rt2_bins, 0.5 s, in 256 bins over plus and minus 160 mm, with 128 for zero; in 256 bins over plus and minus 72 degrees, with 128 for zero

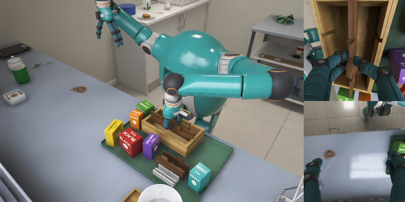R 307 -286 305, 0 0 -100, 0 100 0, 126, tips 0 -75 146, 12 74 147, -12 74 147. L 398 161 79, -20 -14 -97, 98 -4 -19, 0, tips 0 3 143, 12 -11 147, -12 -12 147. Base. Camera 951 548 688, -61 -54 -59, -65 76 -2

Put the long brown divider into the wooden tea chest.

0 128 128 128 128 128 128 0 128 128 128 128 128 128 128 128 128 128 128 119 128 128 128 255 128 128 128 128 128 128 128 128 128 128 128 128
